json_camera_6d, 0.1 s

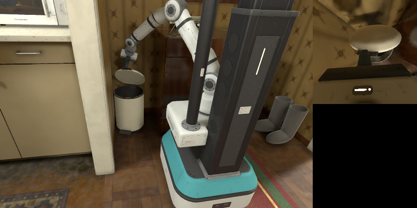R -218 -287 1360, -28 53 80, 95 25 17, 0. Camera 1010, 4 -87 -50
{"arm": {"position": [-0.218, -0.287, 1.360], "rotation": [0.106, -0.810, 0.576, 0.954, 0.246, 0.170], "gripper": 0.000}}

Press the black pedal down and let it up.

{"arm": {"position": [-0.228, -0.245, 1.320], "rotation": [0.067, -0.803, 0.592, 0.952, 0.229, 0.203], "gripper": 0.001}}
